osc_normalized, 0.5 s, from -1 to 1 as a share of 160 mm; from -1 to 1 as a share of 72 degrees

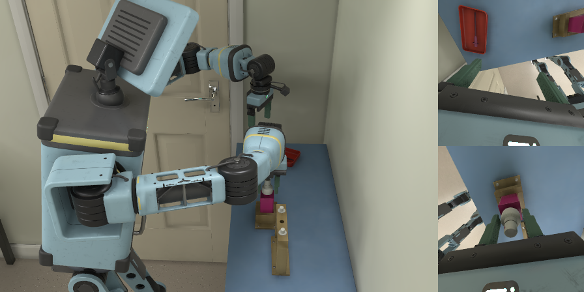R 470 79 973, 0 0 -100, 99 -13 0, 44. L 473 312 1084, 0 0 -100, -55 -83 0, 110. Base. Camera 278 -1108 1931, 3 83 -55, 100 -5 -3

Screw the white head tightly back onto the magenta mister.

[0.000, 0.000, 0.000, 0.000, 0.000, 0.222, 0.20, 0.000, 0.000, 0.000, 0.000, 0.000, 0.000, -1.00, 0.000, 0.000, 0.000]
